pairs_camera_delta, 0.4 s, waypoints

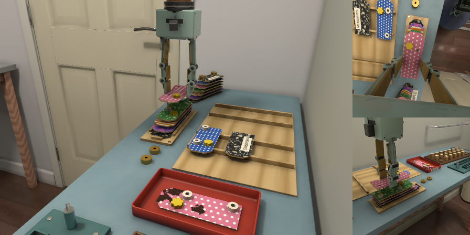R 7 -100 890, -1 91 41, -94 -14 31, 64. Camera 1302, 1 -91 -41

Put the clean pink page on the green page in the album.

position x=-1 y=+8 z=+4 grip=-1
